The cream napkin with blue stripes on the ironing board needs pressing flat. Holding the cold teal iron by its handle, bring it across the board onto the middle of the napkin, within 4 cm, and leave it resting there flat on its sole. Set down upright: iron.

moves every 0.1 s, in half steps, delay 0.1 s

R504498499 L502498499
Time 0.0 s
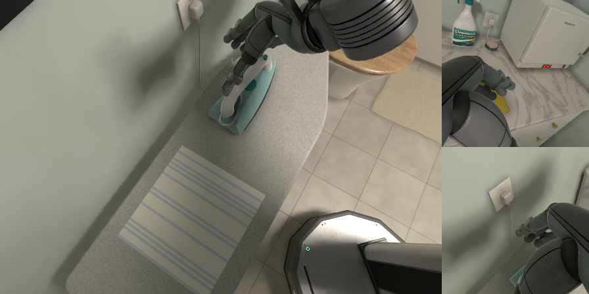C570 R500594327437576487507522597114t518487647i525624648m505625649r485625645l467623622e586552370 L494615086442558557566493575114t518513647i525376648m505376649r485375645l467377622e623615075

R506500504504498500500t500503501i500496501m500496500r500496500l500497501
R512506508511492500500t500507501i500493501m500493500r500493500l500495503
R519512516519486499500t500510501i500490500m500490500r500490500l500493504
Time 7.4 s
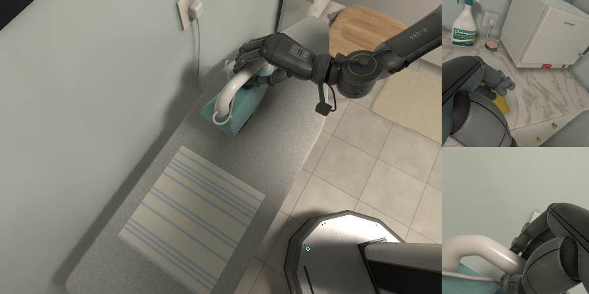C570 R509628344434573516439435545020t519537648i525577649m504574648r485572644l468574630e637584357 L494615086442558557566493575114t518513647i525376648m505376649r485375645l467377622e623615075

R504490494
R506490493t501531487m501495498
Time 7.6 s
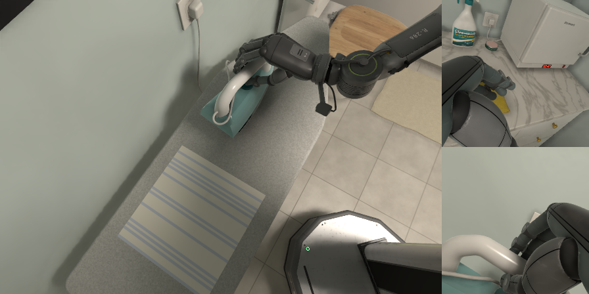C570 R509628344434573516439435545020t519537648i525577649m504574648r485572644l468574630e637584357 L494615086442558557566493575114t518513647i525376648m505376649r485375645l467377622e623615075

hold
hold
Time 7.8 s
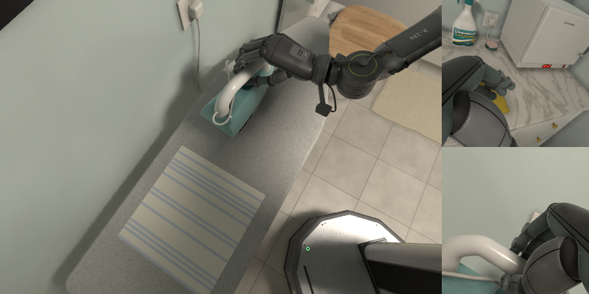C570 R509628344434573516439435545020t519538648i525577649m505574648r485572644l468574630e637584357 L494615086442558557566493575114t518513647i525376648m505376649r485375645l467377622e623615075

hold
hold
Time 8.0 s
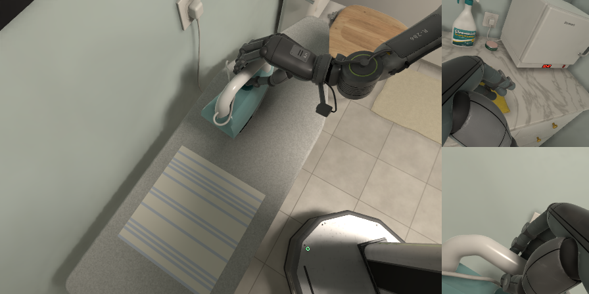C570 R509628344434573516439435545020t519538648i525577649m505574649r485572644l468574630e637584357 L494615086442558557566493575114t518513647i525376648m505376649r485375645l467377622e623615075

R495488476502498499500t500531488
R483488453
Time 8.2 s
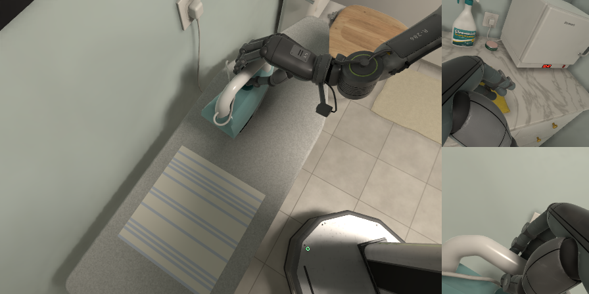C570 R509628344434573516439435545020t519538648i525577649m505574649r485572644l468574630e637584357 L494615086442558557566493575114t518513647i525376648m505376649r485375645l467377622e623615075

R469486422502494499500
R459486400501492497500
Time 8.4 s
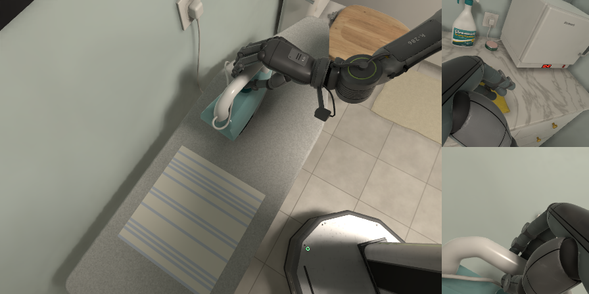C570 R507628340434574516438435544020t518537648i525577649m505574649r485572644l467574630e637587355 L494615086442558557566493575114t518513647i525376648m505376649r485375645l467377622e623615075

R452486383501490497500
R450486378501490497500
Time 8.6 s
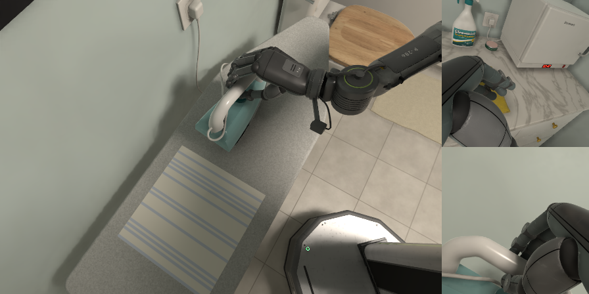C570 R503628332434574515437435542020t518537648i525577649m505574649r485572644l467574630e634595350 L494615086442558557566493575114t518513647i525376648m505376649r485375645l467377622e623615075

R450486376499490498500
R450486376499488498500
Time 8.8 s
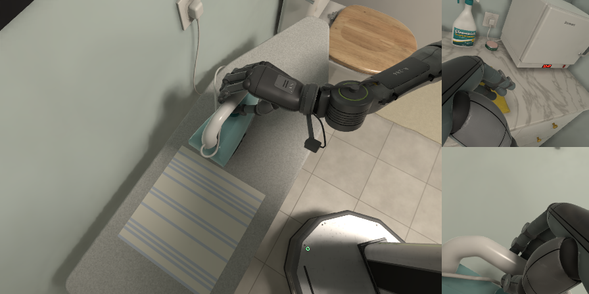C570 R498627321435574514435436541020t518537648i525577649m505574649r485572644l467574630e631605342 L494615086442558557566493575114t518513647i525376648m505376649r485375645l467377622e623615075

R447486375500488500500
R447488375502488499500
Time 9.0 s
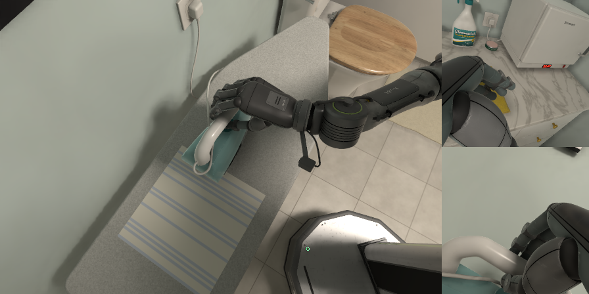C570 R494627311435575512434436539020t518537648i525577649m505574649r485572644l467574630e626614332 L494615086442558557566493575114t518513647i525376648m505376649r485375645l467377622e623615075

R447488375501488497500
R450490376501488497500
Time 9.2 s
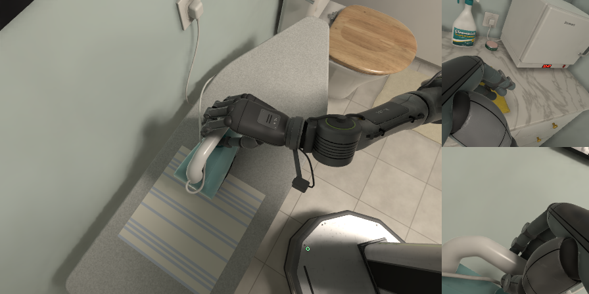C570 R489627301435575510432436536020t518537648i525577649m505574649r485572644l467574630e621622321 L494615086442558557566493575114t518513647i525376648m505376649r485375645l467377622e623615075

R450492376501488497500
R450494378499490498500
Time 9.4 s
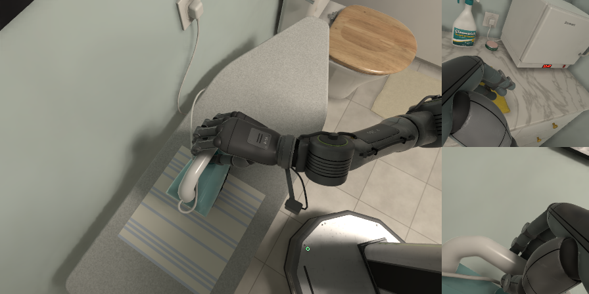C570 R484627290435576509431436534020t518537648i525577649m505574649r485572644l467574630e616628309 L494615086442558557566493575114t518513647i525376648m505376649r485375645l467377622e623615075

R448496378499490498500
R448498378499490498500
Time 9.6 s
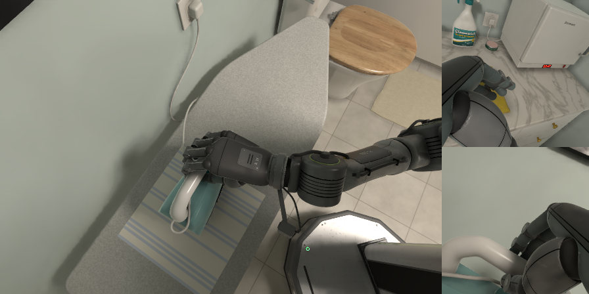C570 R480627280435576507429437532020t518537648i525577649m505574649r485572644l467574630e611633297 L494615086442558557566493575114t518513647i525376648m505376649r485375645l467377622e623615075

R451508384500490500500
R457518395500492500500
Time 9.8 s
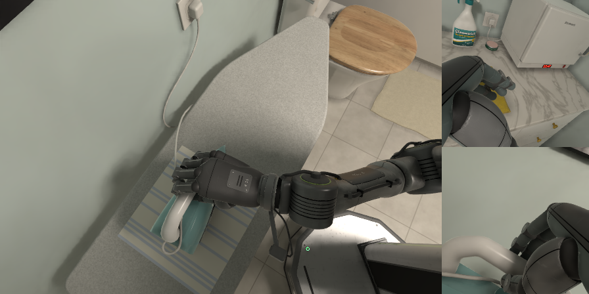C570 R475628270436576505428437530020t518537648i525577649m505574649r485572644l467574630e607635285 L494615086442558557566493575114t518513647i525376648m505376649r485375645l467377622e623615075

R471530423
R485536454
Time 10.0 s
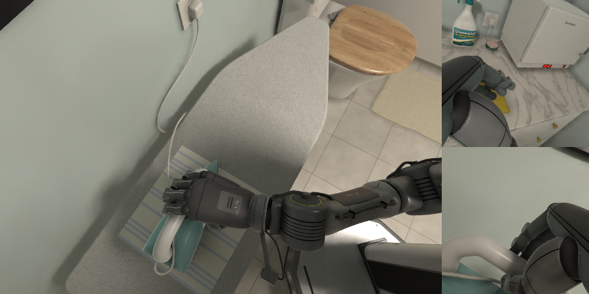C570 R471631261436576504428437529020t518537648i525577649m505574649r485572644l467574630e604636275 L494615086442558557566493575114t518513647i525376648m505376649r485375645l467377622e623615075

R497534482
R503526497
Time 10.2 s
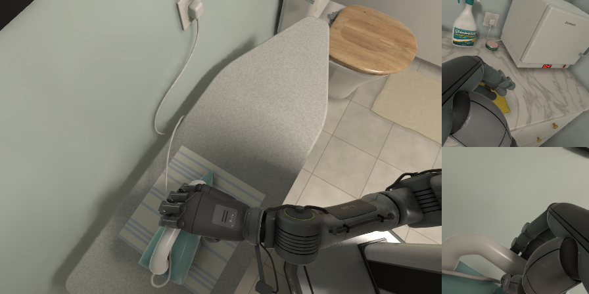C570 R469634257436576504427437529020t518537648i525577649m505574649r485572645l468574630e603637268 L494615085442558557566493575114t518513647i525376648m505376649r485375645l467377622e623615075

R505516502
R505510502
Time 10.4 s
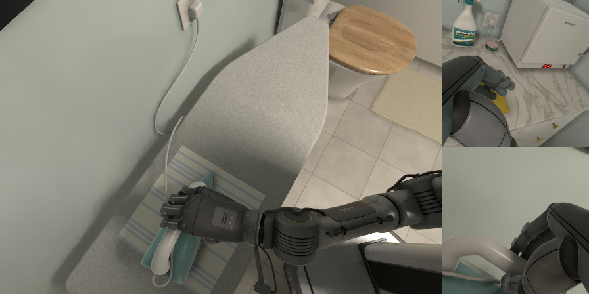C570 R469637257435576504428437529020t518537648i525577649m505574649r485572644l468574630e604637268 L494615086442558557566493575114t518513647i525376648m505376649r485375645l467377622e623615075

hold
hold
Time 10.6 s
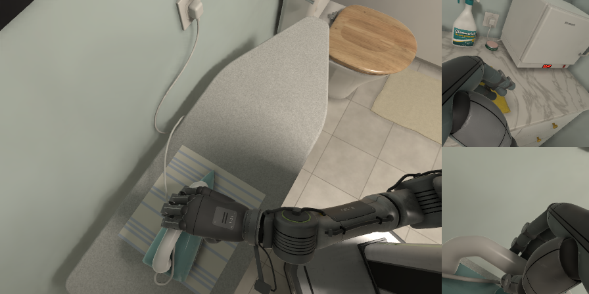C570 R469638257435576504427437528020t518537648i525577649m505574649r485572644l467574630e604637268 L494615086442558557566493575114t518513647i525376648m505376649r485375645l467377622e623615075

R504494500
hold
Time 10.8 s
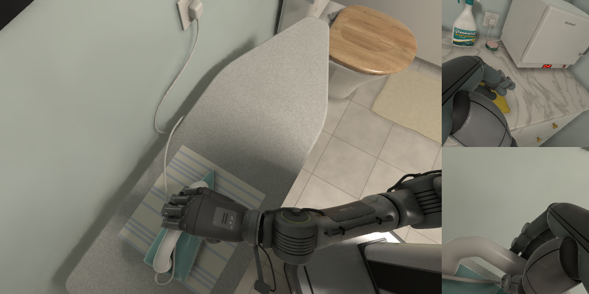C570 R469639257436576504427437528020t518538648i525577649m505574649r485572644l467574630e604637268 L494615086442558557566493575114t518513647i525376648m505376649r485375645l467377622e623615075

hold
R503498501t500516495i500493498m500498499r500499500
Rt499500500i500499500m500499500r500499500
Rt500499500i500501500m500501500r500501500l500501500
hold
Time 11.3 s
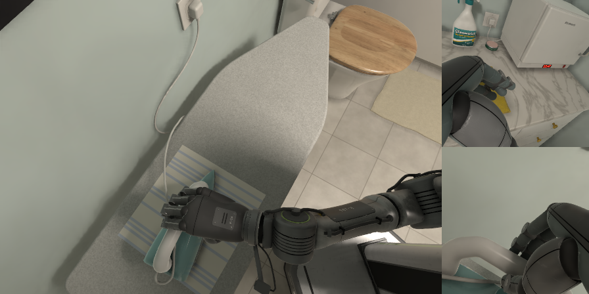C570 R469639257435576503427437528022t518536648i525577649m505574649r485573645l467574630e604637268 L494615086442558557566493575114t518513647i525376648m505376649r485375645l467377622e623615075

Rt500501500i500501500m500501500r500502500l500502500
Rt500500499i500501500m500501500l500502500
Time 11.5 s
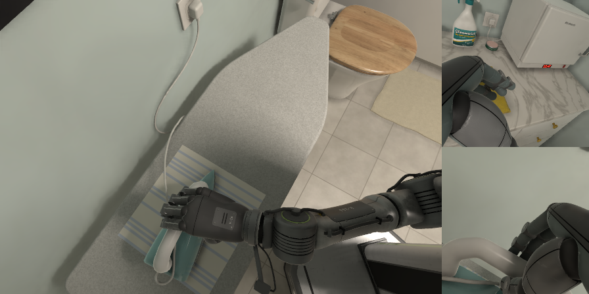C570 R469639257435576503428437528025t517534648i525579649m505576649r485574645l468576630e604637268 L494615086442558557566493575114t518513647i525376648m505376649r485375645l467377622e623615075

Rt500496500i500505500m500505500r500505500l500506500
Rt500491499i500510500m500510500r500510500l500511500
Ri500508500r500510500l500510500
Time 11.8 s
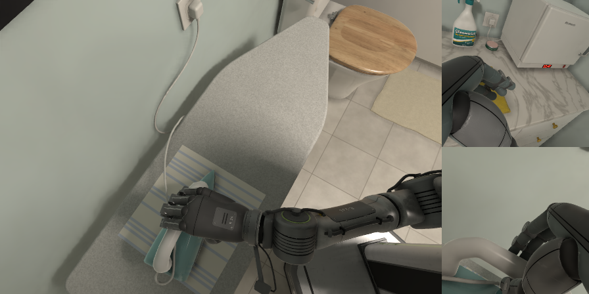C570 R469639257435576503427437528030t517532648i525581649m505579649r485577645l468579630e604637268 L494615086442558557566493575114t518513647i525376648m505376649r485375645l467377622e623615075

Rt501495500i500503500m500504500
Rt501499500i500499500
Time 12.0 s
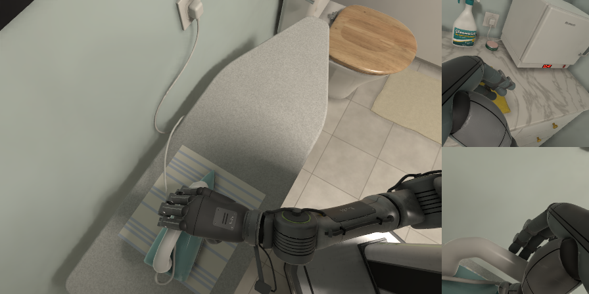C570 R469639257435576504427437528042t517526648i525588649m505585649r485584645l468586630e604637268 L494615085442558557566493575114t518513647i525376648m505376649r485375645l467377622e623615075

Ri500497500
Rt500501500
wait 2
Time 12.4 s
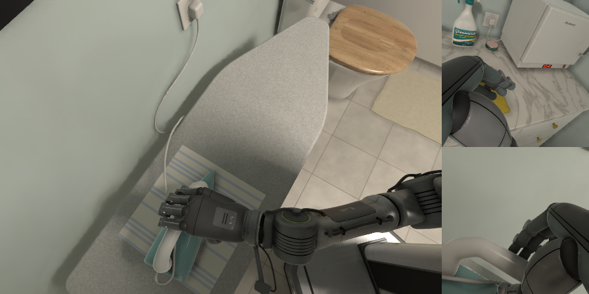C570 R469639257436576504427437528040t518526648i525585649m505585649r485585645l468587630e604637268 L494615085442558557566493575114t518513647i525376648m505376649r485375645l467377622e623615075

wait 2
R500500506
hold
R500502506
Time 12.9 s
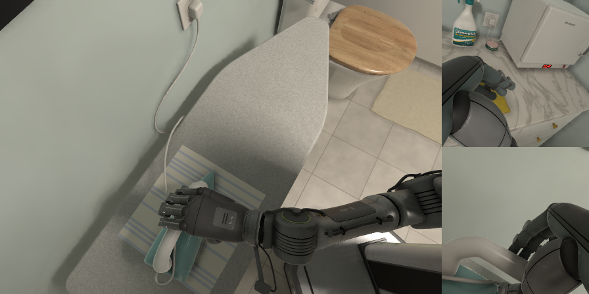C570 R469639257436576504427437528040t518527648i525585649m505585649r485585645l468587630e604637268 L494615085442558557566493575114t518513647i525376648m505376649r485375645l467377622e623615075

R501500504
hold
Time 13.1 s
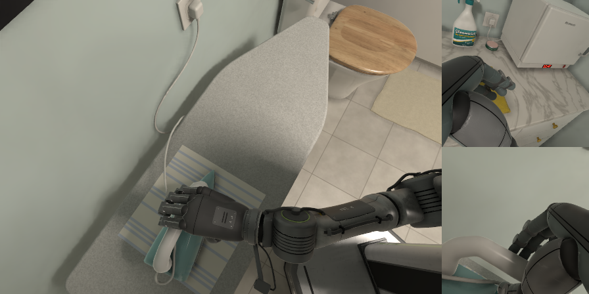C570 R469639257436576503427437528040t518527648i525585649m505585649r485585645l468587630e604637268 L494615085442558557566493575114t518513647i525376648m505376649r485375645l467377622e623615075

hold
R513486501
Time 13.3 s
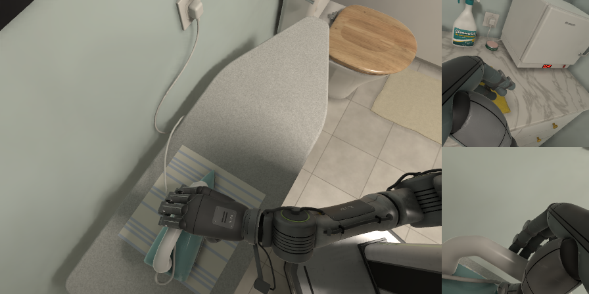C570 R469639257436576503427437528040t518527648i525585649m505585649r485585645l468587630e604637268 L494615086442558557566493575114t518513647i525376648m505376649r485375645l467377622e623615075

R523470498
R540446494
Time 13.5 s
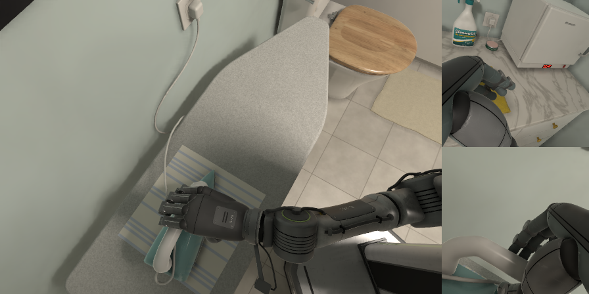C570 R470638257436576504427437528040t518527648i525585649m505585649r485585645l468587630e604637268 L494615085442558557566493575114t518513647i525376648m505376649r485375645l467377622e623615075

R550426490
R558408489
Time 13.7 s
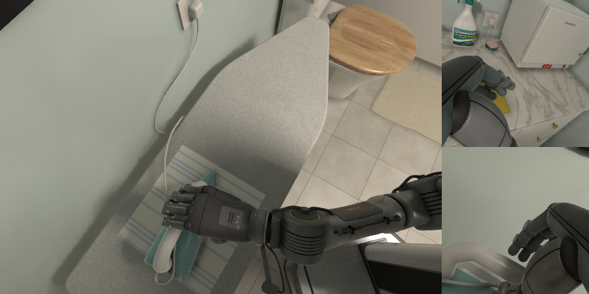C570 R473634257436576504427437528040t518527648i525585649m505585649r485585645l468587630e606637267 L494615086442558557566493575114t518513647i525376648m505376649r485375645l467377622e623615075

R560396489
R556392490
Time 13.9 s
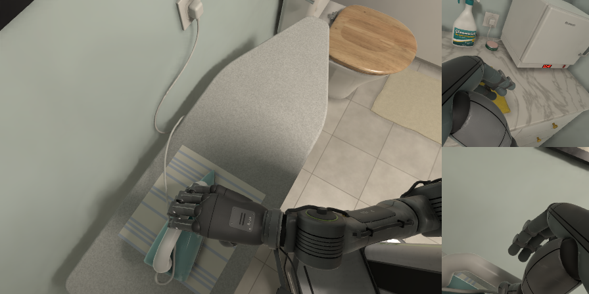C570 R478626255435576504428437528040t518527648i525585649m505585649r485585645l468587630e608637264 L494615085442558557566493575114t518513647i525376648m505376649r485375645l467377622e623615075

R548396491
R537412495
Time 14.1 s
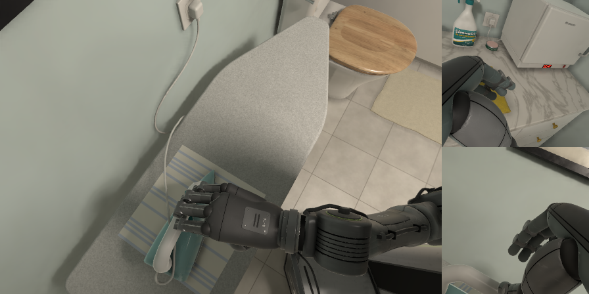C570 R483617254435576503428437528040t518527648i525585649m505585649r485585645l468587630e610636260 L494615085442558557566493575114t518513647i525376648m505376649r485375645l467377622e623615075

R526432497
R515458501
